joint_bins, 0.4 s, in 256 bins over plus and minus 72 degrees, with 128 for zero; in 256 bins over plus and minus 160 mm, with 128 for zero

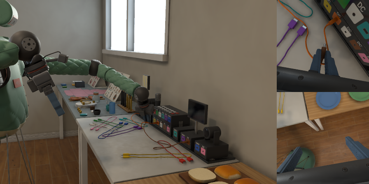R joints 103 116 -79 144 -83 83 -162, 395 -525 352, 41 8 -91, 20 -98 0, 110. L joints 86 38 -101 99 61 -90 119, 840 215 85, 26 37 -89, 81 -58 0, 11. Torso joints 636. Base. Camera 498 -1392 549, 17 97 -17, 99 -17 2

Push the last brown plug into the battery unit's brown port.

128 128 129 128 129 129 128 255 130 131 123 131 120 157 80 1 125 128 128 128
